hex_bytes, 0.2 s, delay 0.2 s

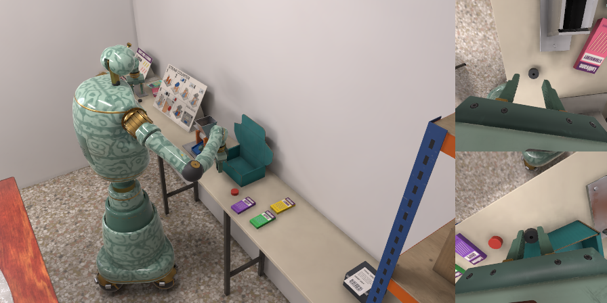R -41 1265 1592, 0 100 2, -32 -1 95, 26. L -604 1271 2420, 1 100 0, 95 -1 30, 47. Base. Camera 1344, 0 59 81, 100 0 0

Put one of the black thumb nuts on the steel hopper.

79D9E26D9801804935DE4800800800800800800927800800800
